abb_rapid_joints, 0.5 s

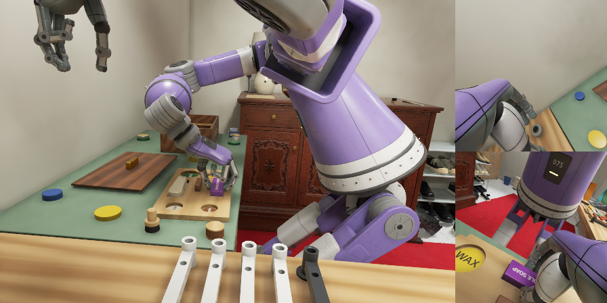R joints 106 0 -104 97 115 -85 -86, 240 61 788, -6 -18 -98, -100 -5 7, 25, tips 15 27 124, 23 67 125, 6 67 125, -10 43 55. L joints 145 82 -84 127 85 -85 44, 441 298 1072, 0 0 -100, -100 2 0, 45, tips 15 -9 125, 21 -71 127, 4 -67 126, -10 -40 66. Torso joints 360. Base. Camera 170 769 1072, 6 -96 -27, -100 -8 4
T_ROB_R: MoveAbsJ [106.3,-0.2,-103.9,96.6,115.3,-84.9,-86.0], vmax, fine, tool0;
T_ROB_R: g_MoveTo 25.1;
T_ROB_R: Set_thumb [14.9,26.8,124.1];
T_ROB_R: Set_index [23.5,67.1,124.9];
T_ROB_R: Set_middle [6.2,66.6,125.3];
T_ROB_R: Set_ring [-10.3,43.3,55.3];
T_ROB_L: MoveAbsJ [144.9,82.0,-84.2,126.8,84.8,-84.7,43.9], vmax, fine, tool0;
T_ROB_L: g_MoveTo 44.8;
T_ROB_L: Set_thumb [14.8,-9.1,124.6];
T_ROB_L: Set_index [20.8,-70.8,127.2];
T_ROB_L: Set_middle [4.0,-66.9,125.7];
T_ROB_L: Set_ring [-9.8,-40.3,66.2];
Set_torso [360.4];
Set_base [0.0,0.0,0.0];

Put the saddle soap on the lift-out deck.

T_ROB_R: MoveAbsJ [107.1,1.6,-104.0,102.1,111.2,-81.4,-83.4], vmax, fine, tool0;
T_ROB_R: g_MoveTo 10.4;
T_ROB_R: Set_thumb [15.4,41.9,120.1];
T_ROB_R: Set_index [22.7,60.9,123.5];
T_ROB_R: Set_middle [5.8,57.8,122.3];
T_ROB_R: Set_ring [-10.2,43.4,55.2];
T_ROB_L: MoveAbsJ [144.9,82.0,-84.3,126.8,84.7,-84.6,43.9], vmax, fine, tool0;
T_ROB_L: g_MoveTo 44.5;
T_ROB_L: Set_thumb [14.6,-8.6,124.5];
T_ROB_L: Set_middle [3.5,-67.0,125.7];
T_ROB_L: Set_ring [-9.5,-40.3,66.4];
